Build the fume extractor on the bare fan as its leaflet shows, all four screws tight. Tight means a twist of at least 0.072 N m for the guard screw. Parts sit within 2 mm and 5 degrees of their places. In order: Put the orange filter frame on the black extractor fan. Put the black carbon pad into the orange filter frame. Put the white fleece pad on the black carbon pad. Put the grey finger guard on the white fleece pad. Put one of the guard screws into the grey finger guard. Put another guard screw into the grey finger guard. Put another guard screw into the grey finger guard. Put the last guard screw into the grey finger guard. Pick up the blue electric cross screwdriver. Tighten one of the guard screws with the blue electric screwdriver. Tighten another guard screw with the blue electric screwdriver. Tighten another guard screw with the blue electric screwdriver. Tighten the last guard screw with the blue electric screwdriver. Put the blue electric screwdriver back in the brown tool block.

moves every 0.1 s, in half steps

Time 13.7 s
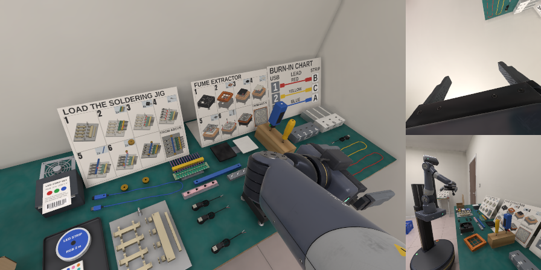C542 R588574318593522529468508595110e538512233

R502500499
B501499503
B502498511
B504496522
B507494532
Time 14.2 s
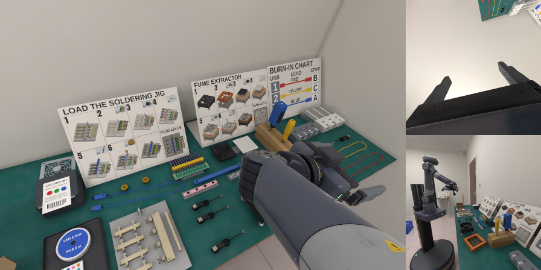C542 R584574321592522534464508593110e539512233

B509492542
B510491551
B512490560
B514488566
B515487572
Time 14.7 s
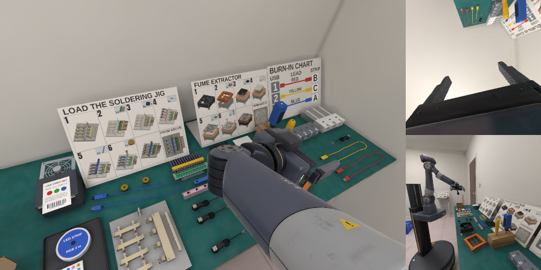C542 R565574334582522552445508583110e539512238

B516486577
B517486578
B517487578
B516487578
B516487577
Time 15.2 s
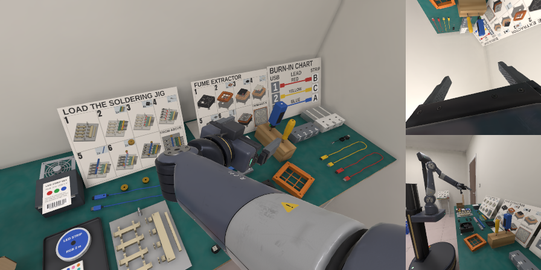C542 R535574344563522574423508563110e539512244

B515487572
B513488565
B512490558
B511491552
B509492541
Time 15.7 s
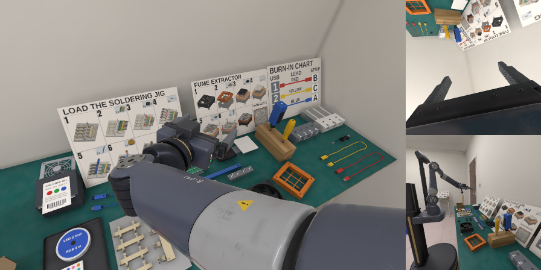C542 R511574345545522587411508544110e537512249

B507494533
B504496521
B502498510
hold
hold
hold
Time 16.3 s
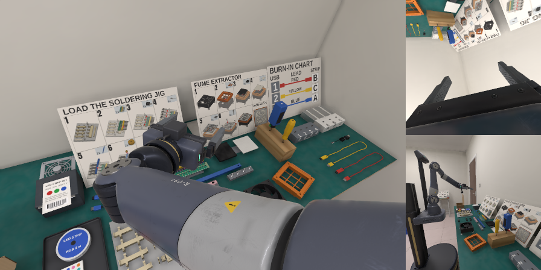C542 R505574345540522589408508539110e536512251

R511512511500506511497
R520526524500514526490
R532542537501524539492
R542556545501530550495
R549562549503534555500
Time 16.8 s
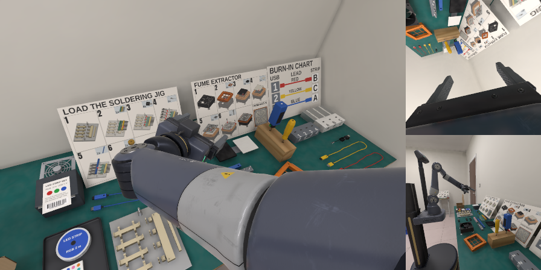C542 R512583352547533582417483554098e533513257

R551562545506538554491
R551562543506540552500
R552560541508540553494
R554560537511542552500
R555558534512544550495
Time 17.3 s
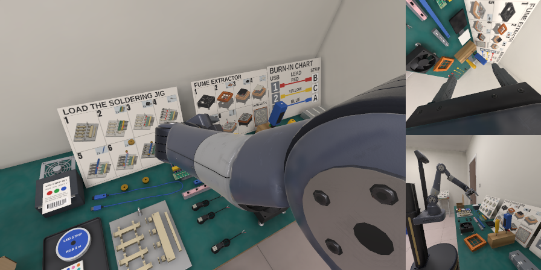C542 R526601364553553566462445574083e531517269

R553556533513544547500
R556556532513546547494
R557556530516546546500
R560556527517548544495
R559554524517548542500
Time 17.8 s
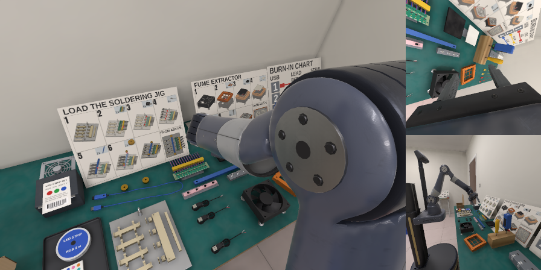C542 R541616373552568552522431569067e533522282

R559552524519550543495
R560550523520550541500
R563552522521552539495
R561550519520550536500
R562548517520552536495
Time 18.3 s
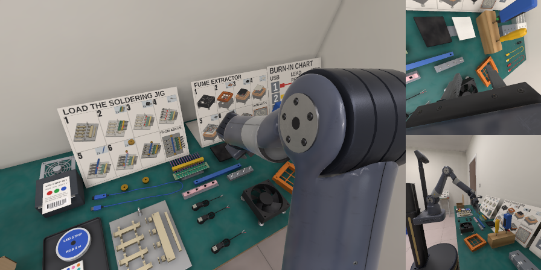C542 R558631379547578541573439532057e540528294

R565548516520552536500
R565548516522552535495
R566546512523554533500
R567544510522554531495
R572546510522554531500
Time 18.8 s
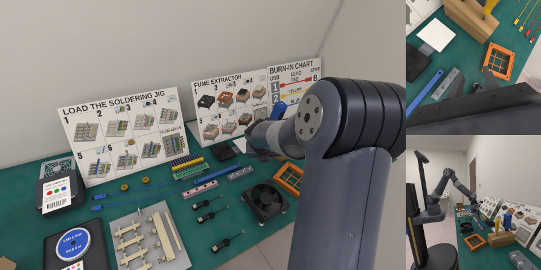C542 R576644384540584536591466478042e551535303

R572544508523554529496
R570542503523552529500
R566540503522550526500
R551530502518538520500
R537518500512526514500
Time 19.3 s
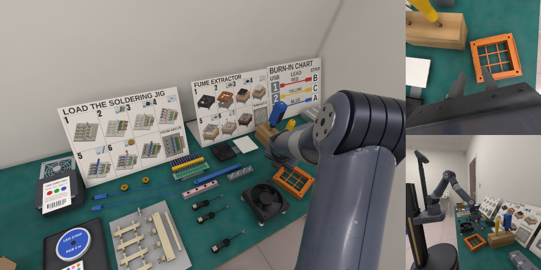C542 R594656385535587535575496434038e562542309

R518506499506514507500
R505500498502504501503
hold
R498498499500498500497
hold
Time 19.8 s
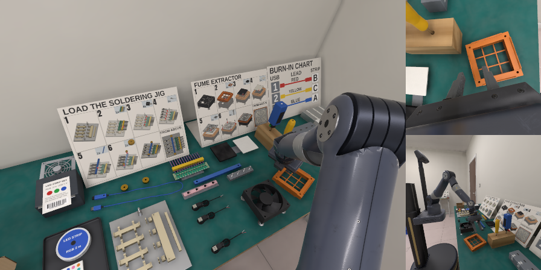C542 R597657385535587536571500430041e564543309

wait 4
R499498497
hold
R499498497
hold
hold
R507520505
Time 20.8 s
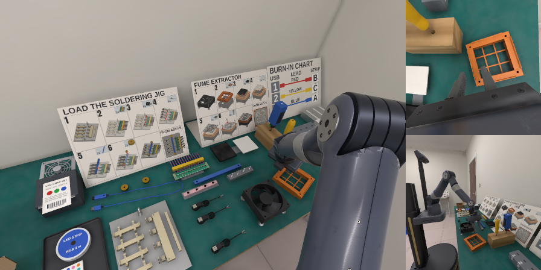C542 R597657385535587536572500430036e564542309

R514540512501500498496
R518550514
R517546516500500500496
R514536512
R511524509
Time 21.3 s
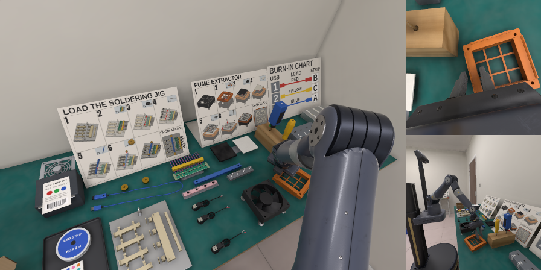C542 R601669389535587535571500430030e567552316

R505510504
hold
hold
R501498498501500498470
R501498498
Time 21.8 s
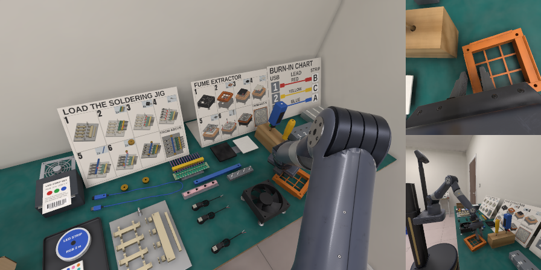C542 R602670390536586536571499430026e568554317

hold
hold
hold
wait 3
R501476492502494501500
R503454482502486501500
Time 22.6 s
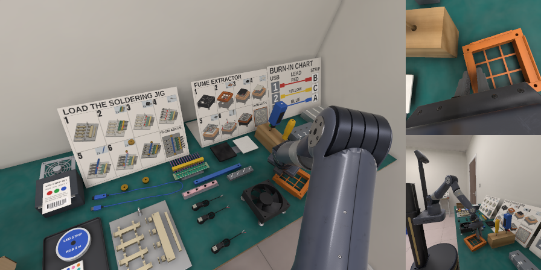C542 R602668389535586537573500431017e568552315

R500444463500474500500
R495446450498464499500
R490446446500460500500
R478456448499462502500
R470462447498464499500
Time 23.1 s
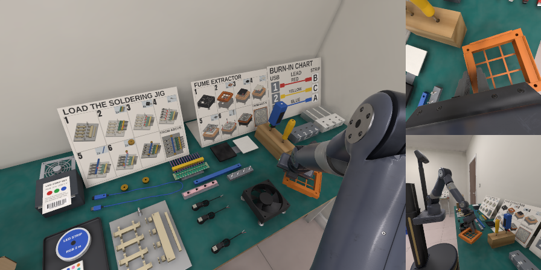C542 R599654377522586546590500457017e569536301

R467466449498464499500
R461470449500464500500
R454474449500462500500
R450476449500462500500
R438478442500456500500
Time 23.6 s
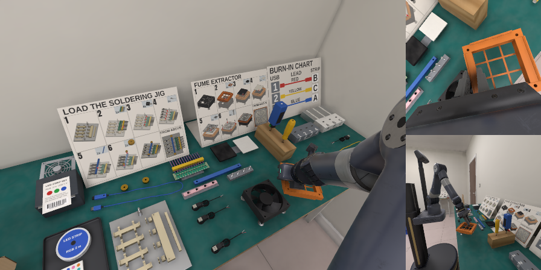C542 R588646363506586550599499490017e567526289

R421482430500448500500
R408484425500442500500
R404492428500440500500
R422504444499452502500
R448514463499468502500
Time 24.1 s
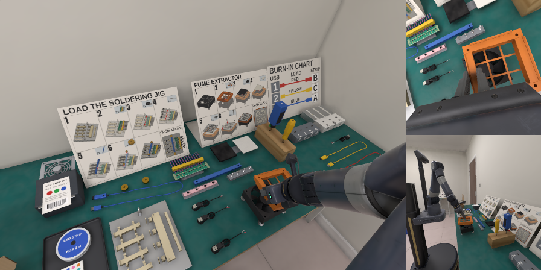C542 R565644346482586547593499538017e562520279

R473512482500482500500
R490506494
hold
hold
hold
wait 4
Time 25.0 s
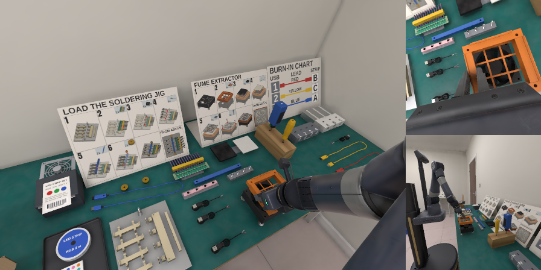C542 R561646343478586546589499545017e561520280

R501516503498498499500
R500532504
R500540504501498498500
R500538504501496498500
R499530502
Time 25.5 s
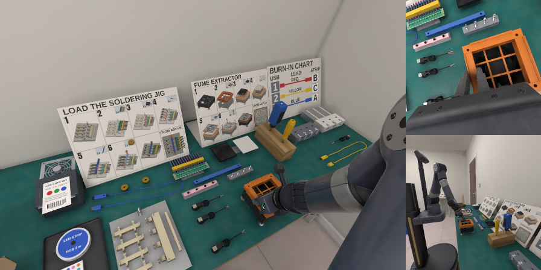C542 R561654345477587544588499547017e564525287

R500522500
R501516498
R501514498
hold
R500502500
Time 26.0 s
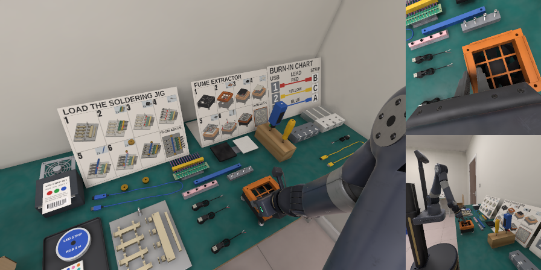C542 R561658345477586545588499547017e566528291

hold
hold
R500502500500500500514
R500502500500500500513
hold
hold
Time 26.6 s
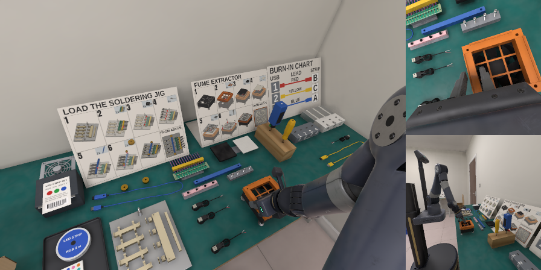C542 R561658345477586545588499547030e566528292

hold
hold
R499478502
R495460511500500500516
R483460547502502501500
R472472584504502502527
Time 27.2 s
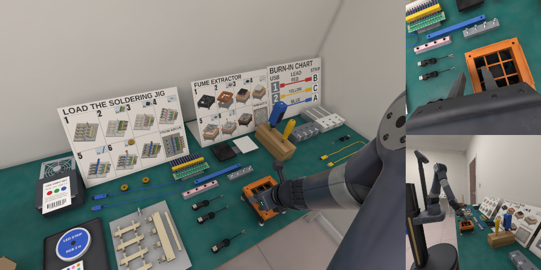C542 R560652349477586545588499547043e563525288

R465484605506502502500
R464492608505500504524
R462500612505500504500
R461504614505502504522
R461506614506502502500
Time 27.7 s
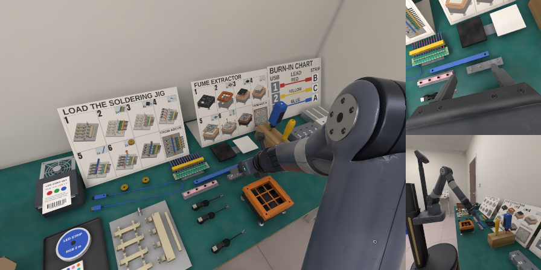C542 R550651379475584549589500546084e557533301

R463508610507502503521
R463512606507502505500
R466516598505502504508
R474522574
R482524543504500502500
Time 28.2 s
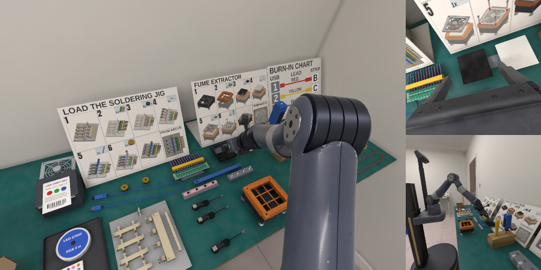C542 R541655406474581552589500545108e553548315

R493514517
hold
R501498498
hold
hold
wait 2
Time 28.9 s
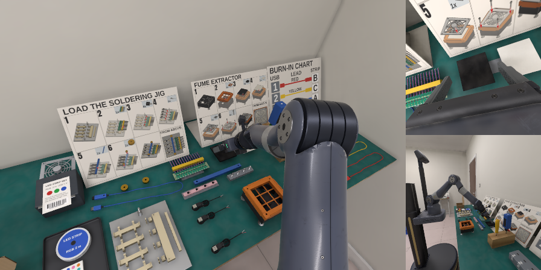C542 R540657408473581553589500545108e552550317

R502498496
hold
R501496498
hold
hold
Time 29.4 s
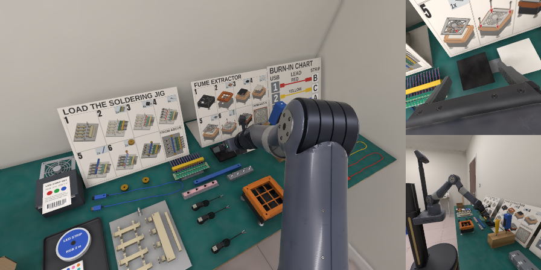C542 R540657408473581553589500545108e553550316

R497516503500498500500
R493532506500494500494
R491536511
R492530514
R492522514501500498504
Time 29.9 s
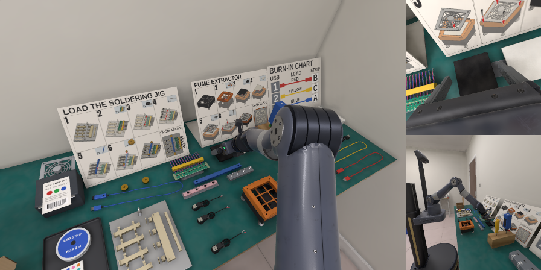C542 R538665411472581552588500547108e552556320

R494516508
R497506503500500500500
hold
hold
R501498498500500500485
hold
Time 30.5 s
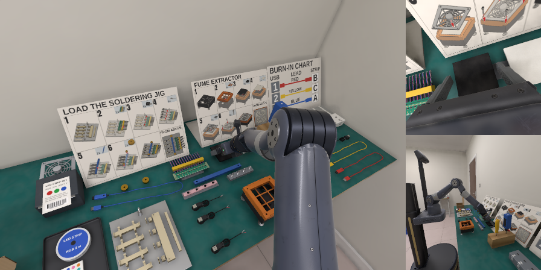C542 R538666412472581552588500547101e552558322

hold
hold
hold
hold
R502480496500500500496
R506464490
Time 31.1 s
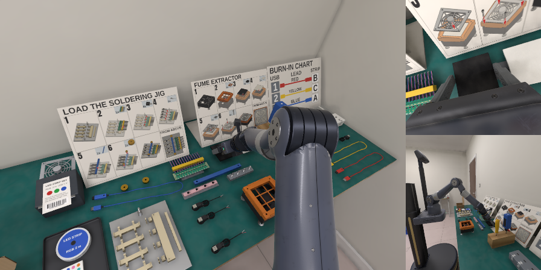C542 R538664412473581552588500547089e552557321

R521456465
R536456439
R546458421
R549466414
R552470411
